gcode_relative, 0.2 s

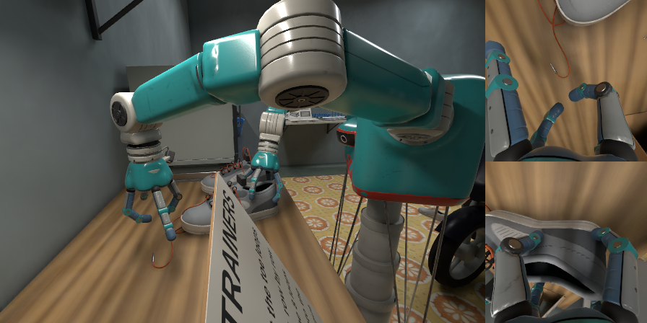R 370 195 58, 8 39 -92, -99 14 -3, 84, tips 0 -51 123, 55 0 123, 0 46 123, -58 0 123. L 515 464 113, -1 0 -100, -59 -81 0, 16, tips 0 15 112, 97 0 108, 0 -15 112, -95 0 110. Base. Camera 207 803 364, 31 -90 -30, -95 -32 -3

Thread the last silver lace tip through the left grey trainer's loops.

T1 G91 G1 X0.0 Y0.0 Z0.0 A0.0 B0.0 C0.0 S69.1
T2 G91 G1 X20.4 Y14.7 Z-22.7 A0.0 B0.0 C-10.8 S16.2
